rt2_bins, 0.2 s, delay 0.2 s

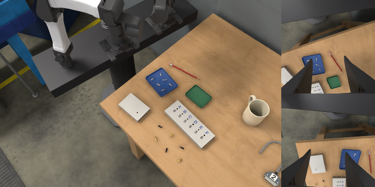R 253 -107 203, -1 -1 -100, 1 100 -1, 75. L 253 113 200, 5 5 -100, 6 100 6, 69. Camera 905 -352 1024, -44 22 -87, 55 83 -6

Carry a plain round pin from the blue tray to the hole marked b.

0 137 118 129 128 128 116 0 134 127 125 133 127 105 58
